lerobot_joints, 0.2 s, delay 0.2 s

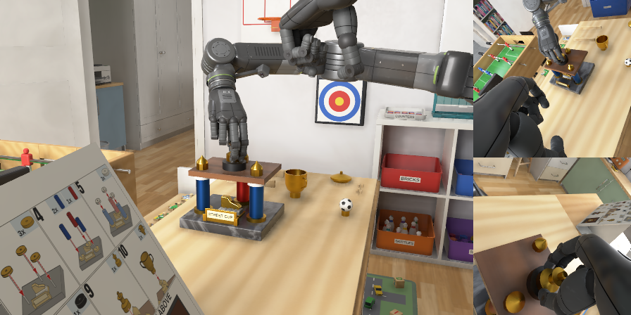R joints 107 46 -98 61 132 -89 -86, 559 -296 901, 0 -1 -100, -18 98 -1, 26, tips 15 27 124, 24 67 125, 6 68 125, -10 41 63, -21 39 57. L joints 115 34 -72 99 108 -76 14, 449 24 1079, -12 -6 -99, -50 87 0, 28, tips 16 -17 107, 16 -76 108, 6 -44 74, -10 -40 66, -21 -39 60. Torso joints 189. Base. Camera 596 604 1125, -4 -97 -25, -100 5 0
{"right_j1.pos": 107.1, "right_j2.pos": 46.5, "right_j3.pos": -98.1, "right_j4.pos": 60.9, "right_j5.pos": 132.1, "right_j6.pos": -88.5, "right_j7.pos": -86.3, "right_grip.pos": 27, "right_thumb_x.pos": 15.4, "right_thumb_y.pos": 26.5, "right_thumb_z.pos": 123.6, "right_index_x.pos": 23.9, "right_index_y.pos": 67.4, "right_index_z.pos": 125.0, "right_middle_x.pos": 5.8, "right_middle_y.pos": 68.5, "right_middle_z.pos": 124.9, "right_ring_x.pos": -9.6, "right_ring_y.pos": 40.6, "right_ring_z.pos": 63.3, "right_little_x.pos": -20.6, "right_little_y.pos": 38.8, "right_little_z.pos": 57.1, "left_j1.pos": 115.0, "left_j2.pos": 33.8, "left_j3.pos": -72.1, "left_j4.pos": 99.0, "left_j5.pos": 108.3, "left_j6.pos": -76.1, "left_j7.pos": 13.7, "left_grip.pos": 29, "left_thumb_x.pos": 15.9, "left_thumb_y.pos": -17.2, "left_thumb_z.pos": 107.0, "left_index_x.pos": 16.1, "left_index_y.pos": -76.1, "left_index_z.pos": 107.8, "left_middle_x.pos": 6.3, "left_middle_y.pos": -43.6, "left_middle_z.pos": 73.9, "left_ring_x.pos": -9.7, "left_ring_y.pos": -39.9, "left_ring_z.pos": 66.1, "left_little_x.pos": -21.1, "left_little_y.pos": -38.8, "left_little_z.pos": 59.5, "t1.pos": 188.7, "forward.pos": 0.0, "left.pos": 0.0, "turn_left.pos": 0.0}

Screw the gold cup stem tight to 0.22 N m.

{"right_j1.pos": 115.2, "right_j2.pos": 60.7, "right_j3.pos": -106.5, "right_j4.pos": 87.9, "right_j5.pos": 116.2, "right_j6.pos": -55.9, "right_j7.pos": -32.1, "right_grip.pos": 12, "right_thumb_x.pos": 17.8, "right_thumb_y.pos": 50.7, "right_thumb_z.pos": 115.4, "right_index_x.pos": 21.8, "right_index_y.pos": 54.4, "right_index_z.pos": 121.1, "right_middle_x.pos": 5.9, "right_middle_y.pos": 54.5, "right_middle_z.pos": 119.9, "right_ring_x.pos": -9.5, "right_ring_y.pos": 40.6, "right_ring_z.pos": 58.4, "right_little_x.pos": -20.5, "right_little_y.pos": 39.6, "right_little_z.pos": 53.2, "left_j1.pos": 114.8, "left_j2.pos": 33.8, "left_j3.pos": -72.1, "left_j4.pos": 98.9, "left_j5.pos": 108.2, "left_j6.pos": -76.0, "left_j7.pos": 13.6, "left_grip.pos": 29, "left_thumb_x.pos": 15.9, "left_thumb_y.pos": -17.4, "left_thumb_z.pos": 107.0, "left_index_x.pos": 16.0, "left_index_y.pos": -75.9, "left_index_z.pos": 107.8, "left_middle_x.pos": 6.3, "left_middle_y.pos": -43.6, "left_middle_z.pos": 74.0, "left_ring_x.pos": -9.7, "left_ring_y.pos": -39.8, "left_ring_z.pos": 66.1, "left_little_x.pos": -20.9, "left_little_y.pos": -38.7, "left_little_z.pos": 59.6, "t1.pos": 189.3, "forward.pos": 0.2, "left.pos": -0.1, "turn_left.pos": 0.0}
